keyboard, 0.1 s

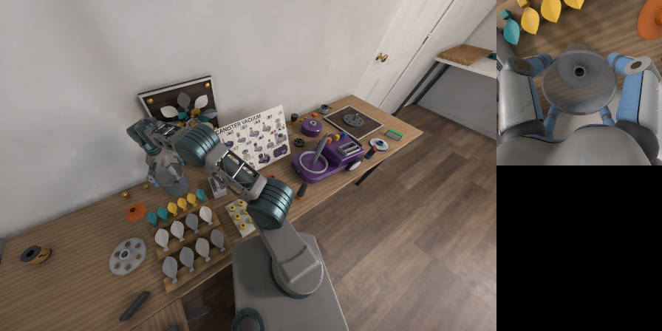R -384 659 464, 0 100 0, -80 0 60, 127, tips 0 -73 158, 74 0 158, 0 73 158, -72 0 158. Base. Head -8 52. Camera 780, 0 79 61, 100 0 0

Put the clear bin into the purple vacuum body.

> d2 r7 s1 x15
